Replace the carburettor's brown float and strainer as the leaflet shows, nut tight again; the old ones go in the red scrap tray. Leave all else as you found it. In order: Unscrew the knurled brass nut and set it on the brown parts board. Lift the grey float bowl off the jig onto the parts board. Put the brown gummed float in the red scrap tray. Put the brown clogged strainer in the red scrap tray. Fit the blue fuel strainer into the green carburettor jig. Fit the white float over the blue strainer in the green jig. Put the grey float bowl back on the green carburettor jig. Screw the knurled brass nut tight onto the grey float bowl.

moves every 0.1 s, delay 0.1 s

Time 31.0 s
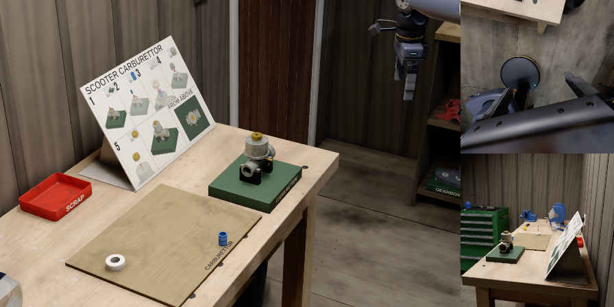C530 R606687660500600501501499600110e650613589

hold
B503501498
B510504494
B519509488
B529513481
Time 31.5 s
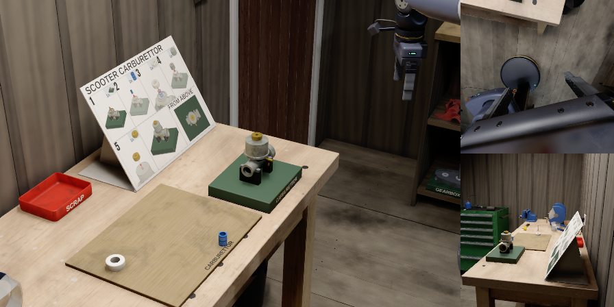C530 R604687660500600500503500600110e646613588

B538516475
B546519470
B552522466
B558524463
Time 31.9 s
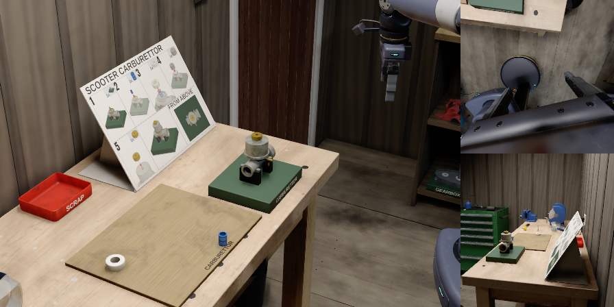C530 R593687658500600501512500599110e628613583

B560524462
B562525460
B562525460
B560525461
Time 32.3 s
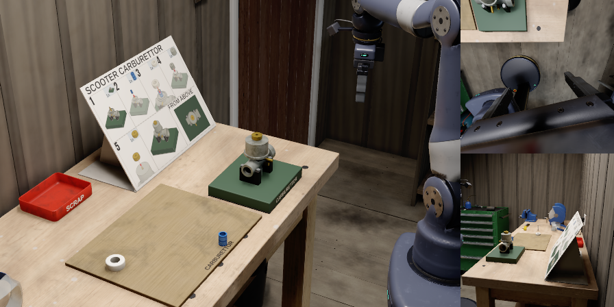C530 R574687657500600501525499597110e603613579

R500500500 B556523463
B552521466
B546519470
B538516476
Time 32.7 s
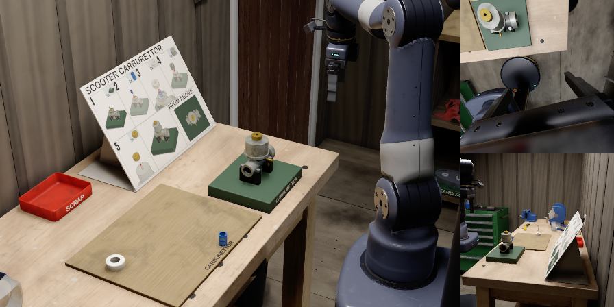C530 R560687659500600501535499594110e581613577

B529513482
B519508488
B509504493
hold
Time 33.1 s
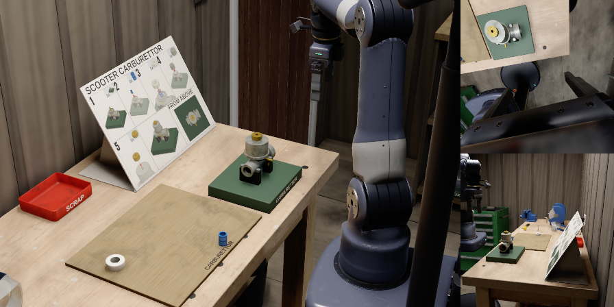C530 R556687659500600501537499593110e572613577

hold
hold
hold
R498501499500505500500
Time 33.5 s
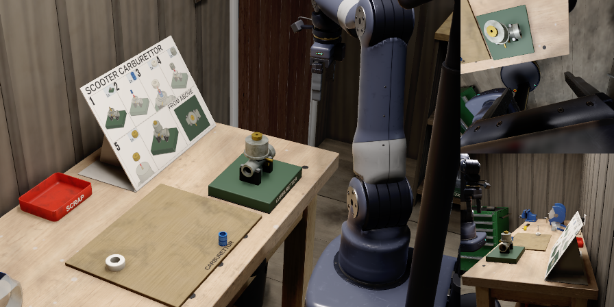C530 R557687659500600501538499593110e572613577

R495502499500512500495
R492503498500521500500
R490504498500527500492
R487505497500533500500
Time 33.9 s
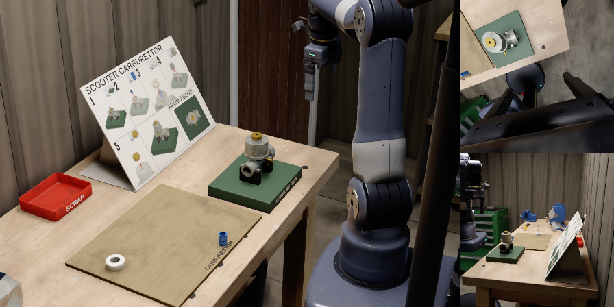C530 R553689659500600501567499574100e571613578

R485506497500538500495
R484506497500540500500
R484507497500540500495
R484507496500540500500
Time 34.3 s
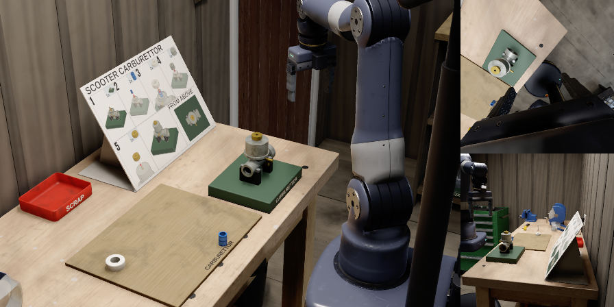C530 R547691657501600500595499531090e569613578

R484507496500540500494
R484507497500540501500
R484508497500541501495
R483508497500540500500
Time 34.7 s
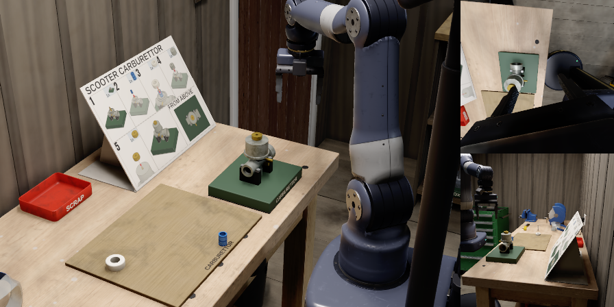C530 R540695656500600500596500472079e568613579

R483507497500540500495
R484507497500540500500
R485507496500540500495
R484506496500540500500
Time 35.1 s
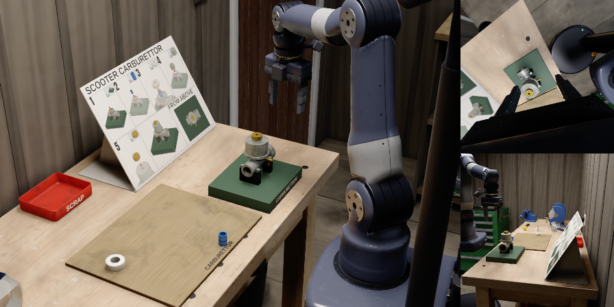C530 R532698655500600500563500422069e565614581

R484506497500540500496
R484506497500540500500
R485506497500540500495
R485506497501540500500
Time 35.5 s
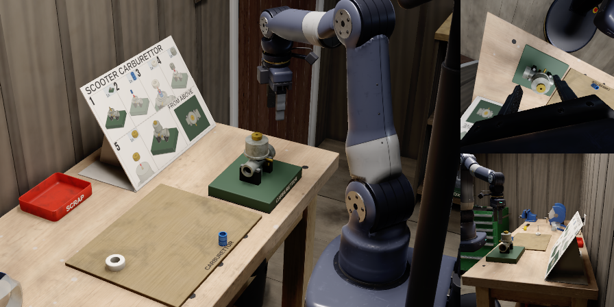C530 R525701653500600500500500400060e563615583

R485506497501540500495
R486507497500538500500
R487507497500534500496
R490507497500528500500
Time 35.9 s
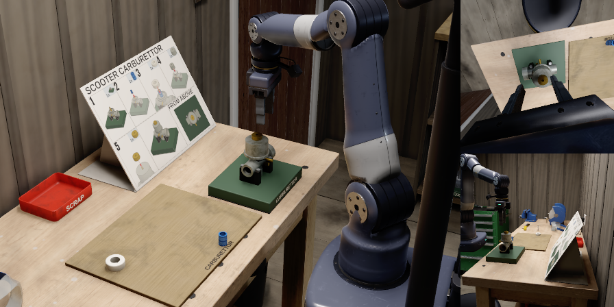C530 R519704652500600500453500411051e560616584

R492507498500522500496
R495507499500515500500
R497506499500509500500
R499504499500504501500
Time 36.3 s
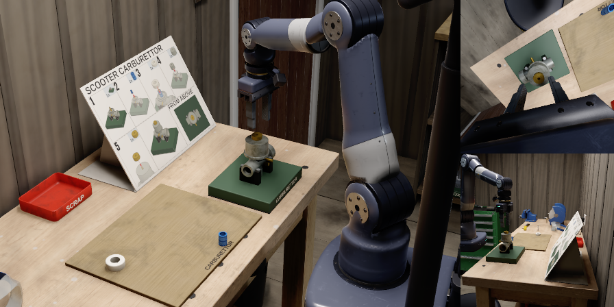C530 R516707652501600500433500426047e558616586

hold
hold
hold
hold
R499505500
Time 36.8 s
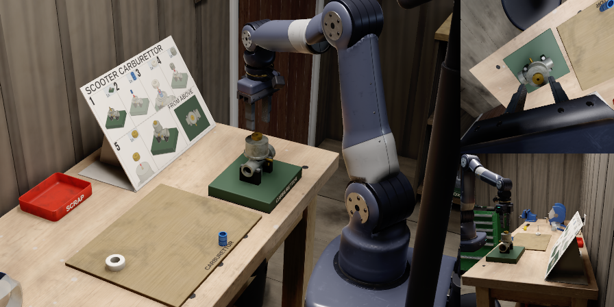C530 R516707652500600500433500426047e558616586

R497511500
R498516500
R500518499
R500516499
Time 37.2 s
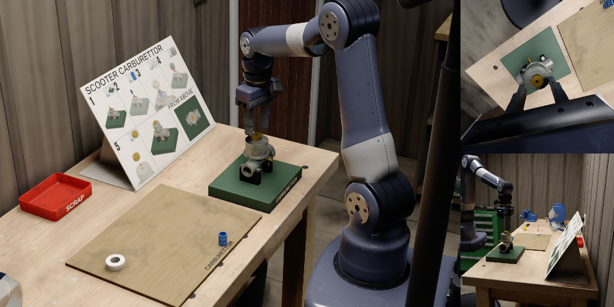C530 R515714652500600500433500426047e556617588

R500511500
hold
hold
hold
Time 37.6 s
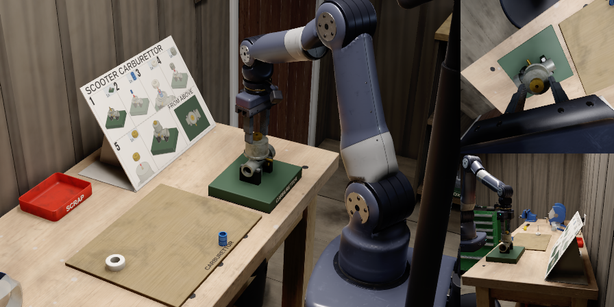C530 R515717652500600500433500426047e556618589

R500500499500500500472
hold
hold
R501500500
hold
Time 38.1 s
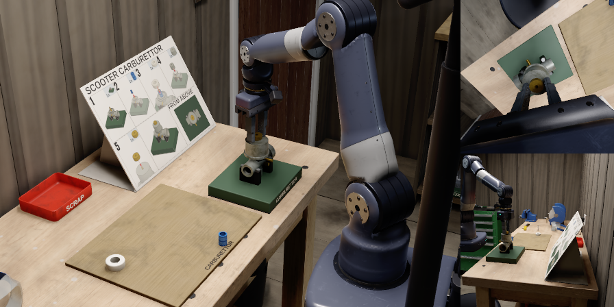C530 R515717652500600500433500426027e556618589

hold
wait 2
R500500499500475500490
R500500499500450500500
R500500499500442500500
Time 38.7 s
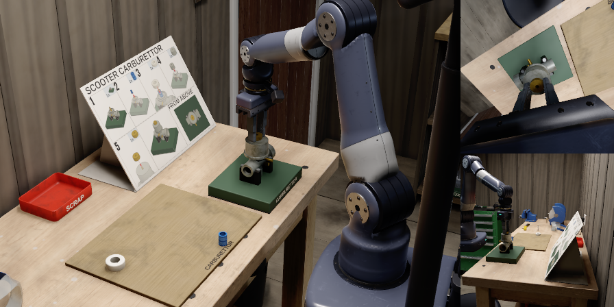C530 R515717652500600500453500412026e556618589

R500500499500441500500
R500500500500440501500
R500500500500441501500
R500500500500441500500
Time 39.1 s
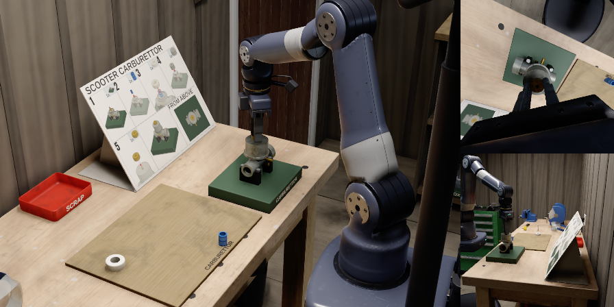C530 R515717652500600500539500408026e556618589

R500500500500441500500
R500500500499442501500
R500500500499441501500
R500500501500441500500
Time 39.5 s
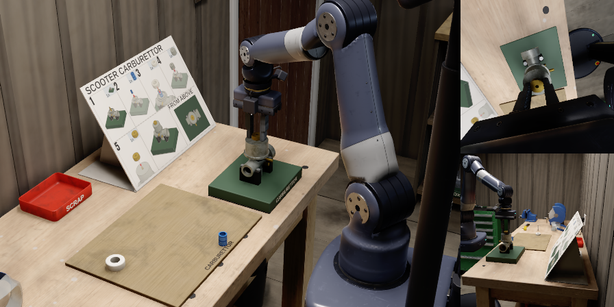C530 R516717651500600500596500471026e556618589

R499500501500440500500
R499500501500441501500
R499500501500441501500
R499500501500441501500
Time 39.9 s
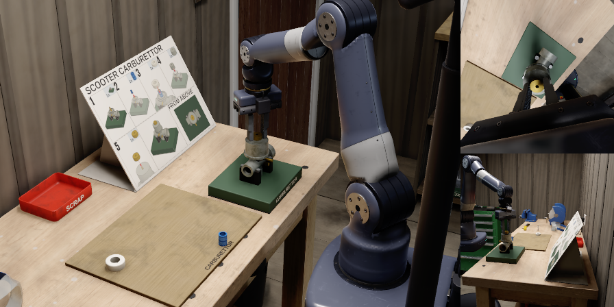C530 R516717651501600500576499565026e556618589

R499500500500441501500
R499500500499441501500
R498500500499440501500
R498500500499440501500
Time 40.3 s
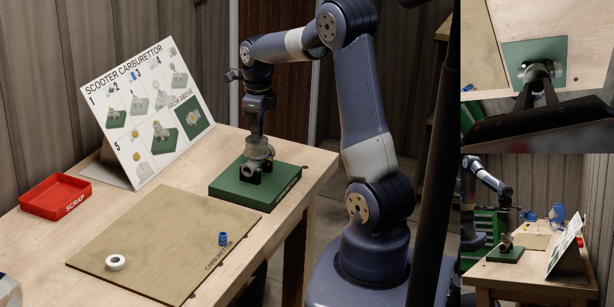C530 R516717652501600500498500600026e556618589

R498500500499441501500
R498500500499441501500
R499500499499441501500
R499500499499441501500
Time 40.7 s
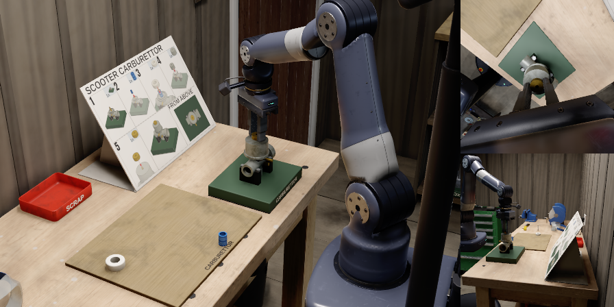C530 R516717652500600500428500570026e556618589

R499500499499441501500
R499500499500441501500
R499500499500445501500
R499500499500466500500
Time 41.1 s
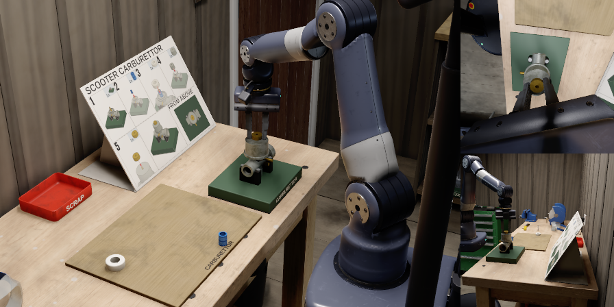C530 R516717652500600500401500489026e556618589

R499500499500487500500
hold
hold
R500500500500500500500
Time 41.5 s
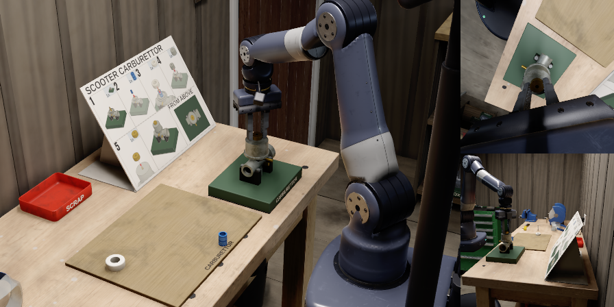C530 R516716652500600500405501468026e556618589

hold
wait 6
R500500500500500500511
hold
hold
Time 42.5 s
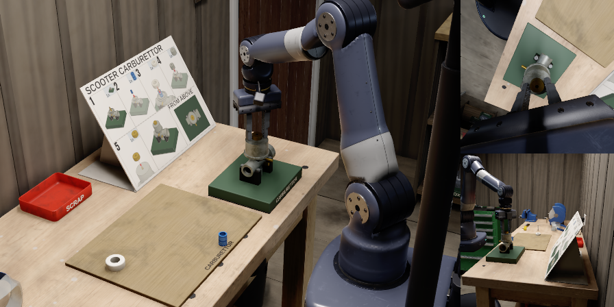C530 R515717652500600500405500469037e556618589

hold
hold
R501499499500516500500
R500499499500540500500
R500500499500555500500
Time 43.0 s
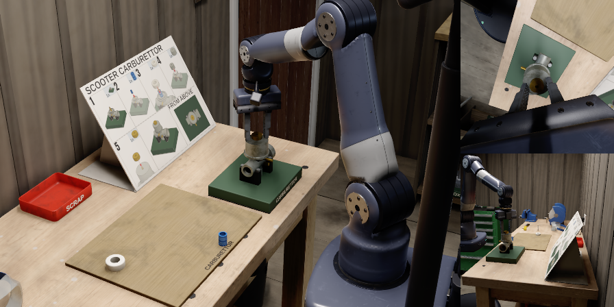C530 R515716652500600500400500496037e556618589

R500500499500559500500
R500500500500559500500
R500499500500559500500
R501499500500559500500
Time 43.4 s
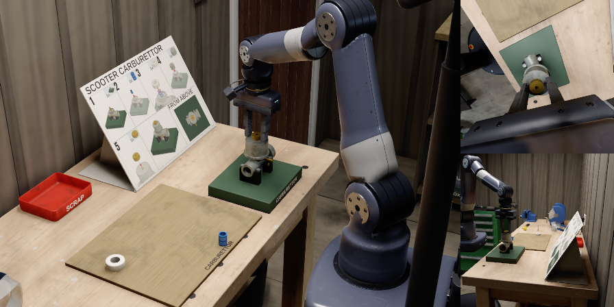C530 R515717652500600500434500575037e556618589

R501500499500559500500
R501500499500560499500
R500499500500559499500
R500499500500558500500
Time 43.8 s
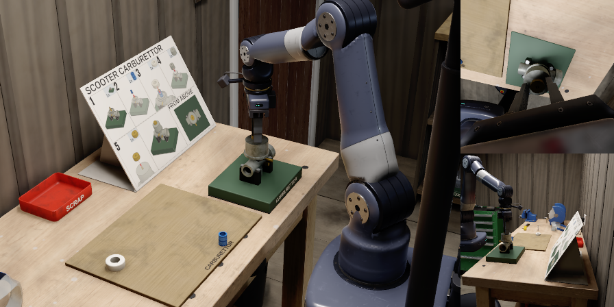C530 R515716652500600500526500596037e556618589

R500500500500559500500
R501500500500559500500
R501500500500559500500
R501500499500559500500
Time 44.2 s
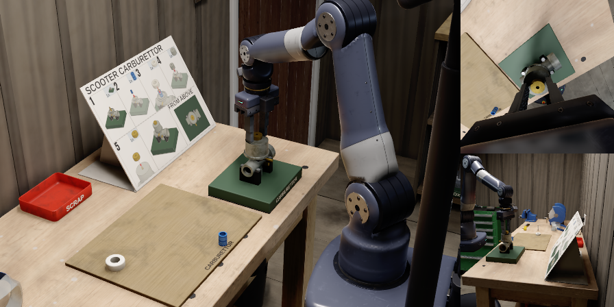C530 R515717652500600500586500551037e556618589

R500500499500560499500
R500499500500560499500
R500499500500559500500
R501500500500559500500
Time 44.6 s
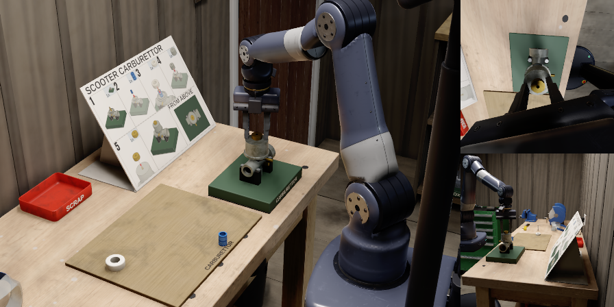C530 R515716652500600500593500464037e556618589

R501500499500559500500
R500500500500558500500
R500499500501559499500
R500499500500559499500
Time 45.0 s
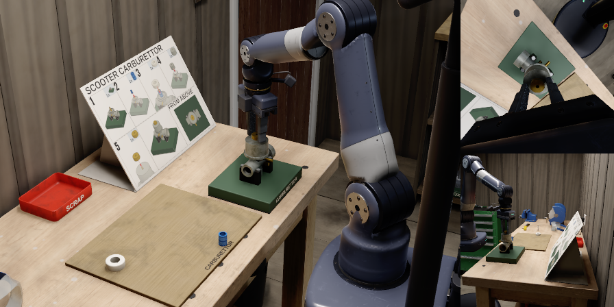C530 R515717652500600500532500405037e556618589

R500499499500559500500
R501500500500558500500
R501500500501558500486
R501500500500543500500
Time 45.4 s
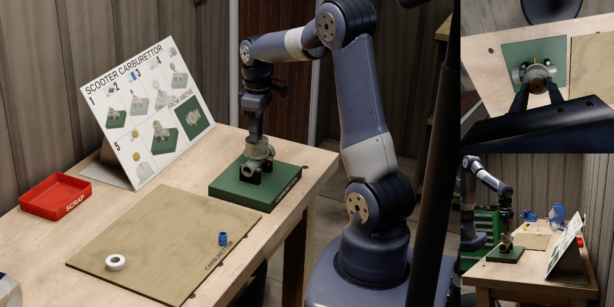C530 R515717652500600500440500420028e556618589

R500499499500520500500
hold
hold
R500499499500485500495
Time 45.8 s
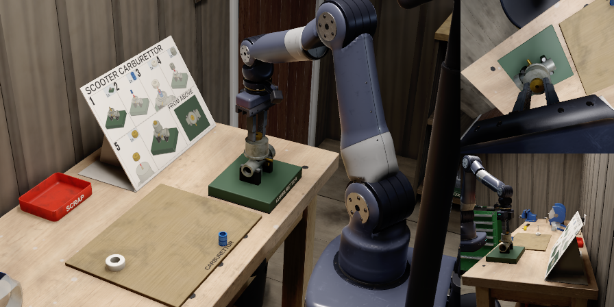C530 R515717652500600500433500426027e556618589

R500499499500461500500
R500499499500446500500
R500499500500442500500
R500499500500441500500
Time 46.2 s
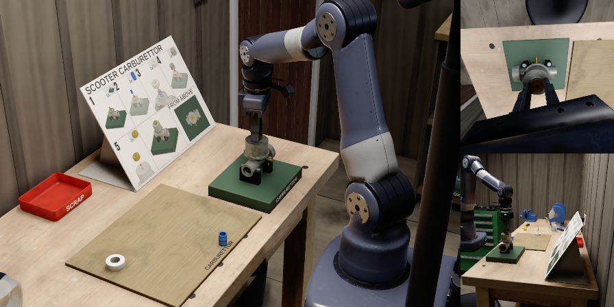C530 R515717652500600500497500400026e556618589

R500499500500440501500
R500499500500441501500
R500499500500442500500
R500499500500441500500
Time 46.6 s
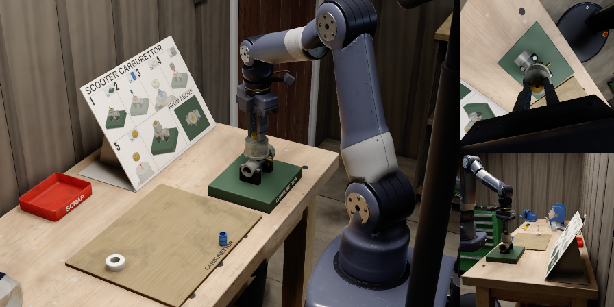C530 R515716651500600500575500434026e556618589

R500499501500440500500
R500499501500441501500
R500499501500442501500
R499499501500441500500
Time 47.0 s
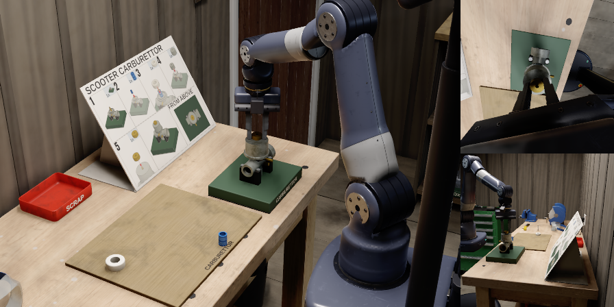C530 R516716651500600500599500517026e556618589

R499499501500441500500
R499499501500441501500
R499499501500440501500
R499499500500440501500
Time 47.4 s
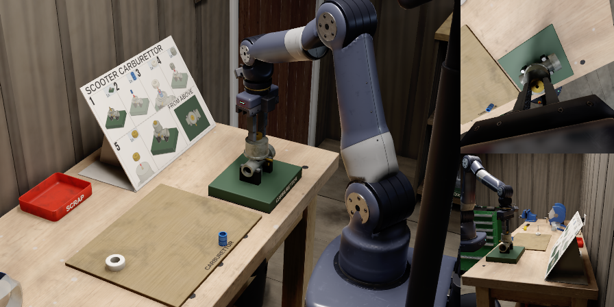C530 R516716652500600500549500587026e556618589

R499500500500441501500
R499500500500441501500
R499500500500441501500
R499499500500441501500
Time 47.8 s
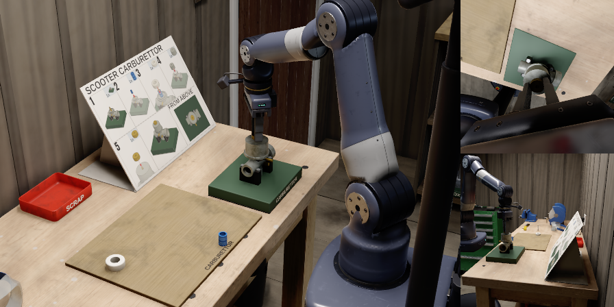C530 R516716652500600500463500593026e556618589

R499499500500441501500
R499499500500440501500
R499499500500441501500
R499499500500441501500
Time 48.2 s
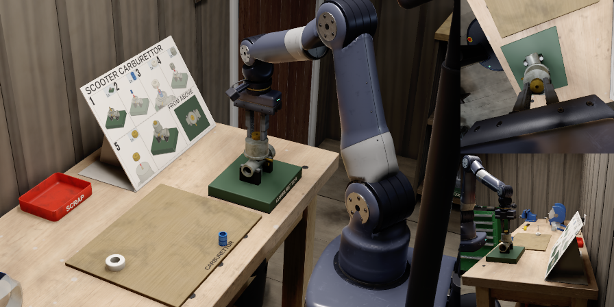C530 R516716652500600500405500531026e556618589

R499499500500441501500
R499500499500456501500
R499500499500480501500
hold
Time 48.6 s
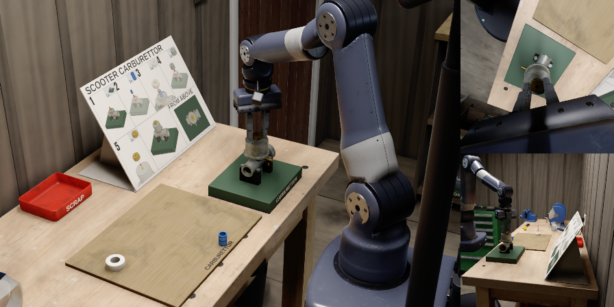C530 R516716652500600500405500470026e556618589

hold
R499500500500500500510
hold
R500500499
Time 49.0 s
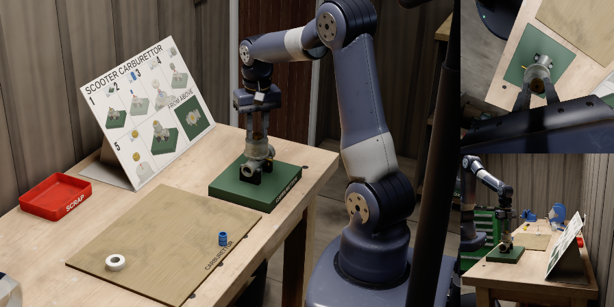C530 R515716652500600501405501469036e556618589

hold
R501499500500506501500
R500499500500528500500
R500500500500549500500
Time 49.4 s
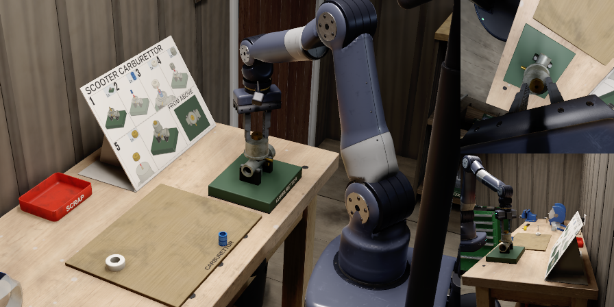C530 R515716652500600500401500486036e556618589

R500500500500557500500
R501500499500558500500
R501499499500559500500
R501499500500560500500
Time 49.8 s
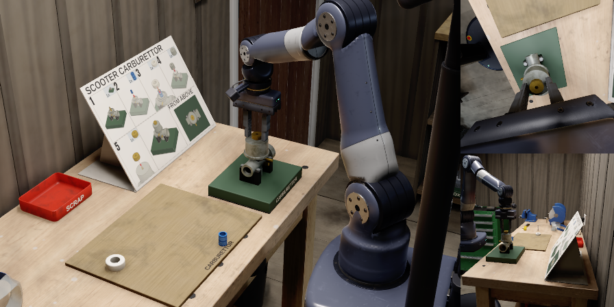C530 R515716652500600500425500567036e556618589

R500499500500560500500
R500500500500559499500
R500500500500559499500
R501500500500558500500
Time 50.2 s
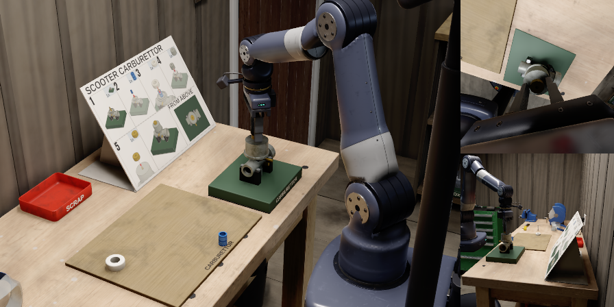C530 R515716652500600500505500600036e556618589

R501500499500558500500
R501500499500559500500
R500499499500560500500
R500499500500560500500
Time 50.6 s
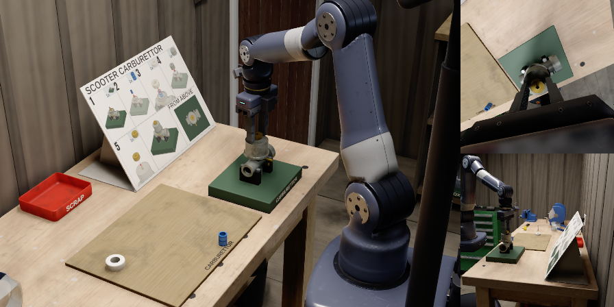C530 R515716652500600500581500559036e556618589

R500500500500559500500
R501500500500559500500
R501500500500559500500
R500499500500559500500
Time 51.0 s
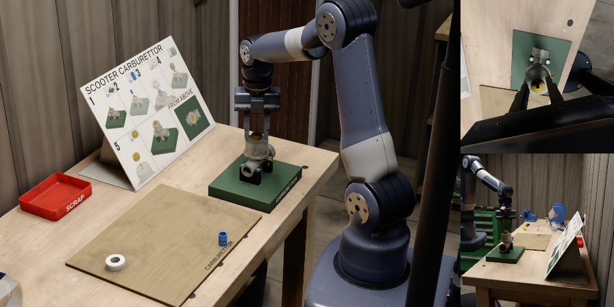C530 R515716652500600500597500475036e556618589

R500499499500559499500
R500500499500559499500
R501500500500560500500
R501500500500559500500
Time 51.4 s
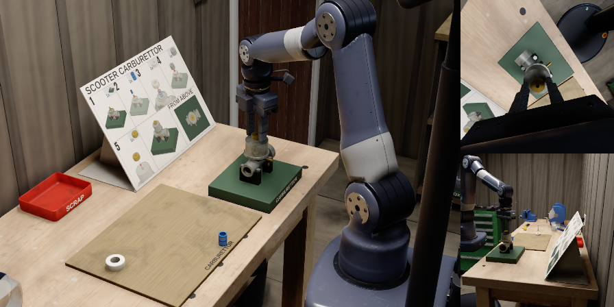C530 R515716652500600500541500409036e556618589

R501499499500558500500
R500499499501558499500
R500500500501559499500
R500500500500553500486
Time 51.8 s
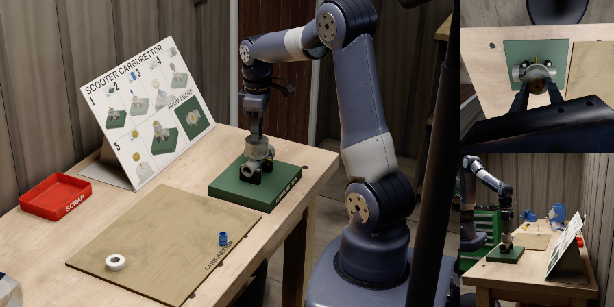C530 R515716652500600500457500410036e556618589

R501500500500533500500
hold
hold
R500499499500494500500
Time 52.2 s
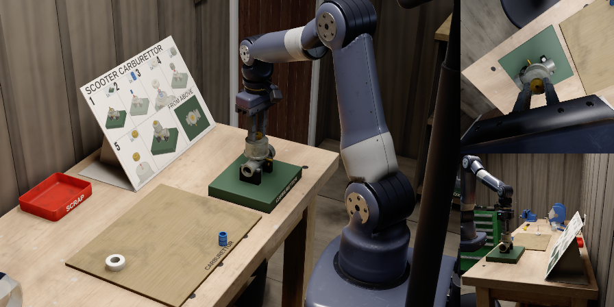C530 R515716652500600500433500426027e556618589

R500499499500473500495
R500499499500452501500
R500499499500443501500
R500499500500441500500
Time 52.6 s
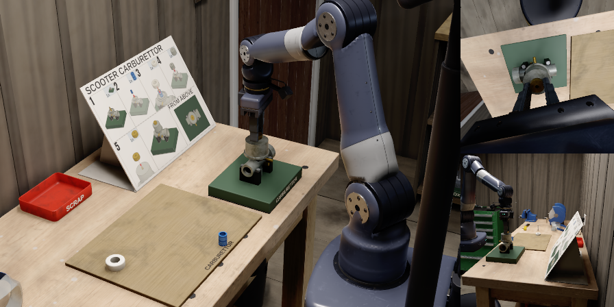C530 R515716652500600500497500400026e556618589

R500499500500440500500
R500499500500440500500
R500499500499441501500
R500499500499442501500
